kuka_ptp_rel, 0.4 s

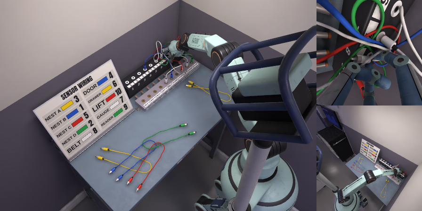R joints 22 50 68 36 20 -44, 727 -261 100, 63 -8 -77, 77 -10 64, 26, tips 0 29 102, 14 9 146, -15 9 146. Torso joints 287. Base. Camera -89 673 1240, 41 -43 -80, -72 -70 0

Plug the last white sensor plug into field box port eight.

PTP_REL {A1 -0.10, A2 0.43, A3 -0.67, A4 -0.56, A5 0.15, A6 0.64}
GRIP(25.9)
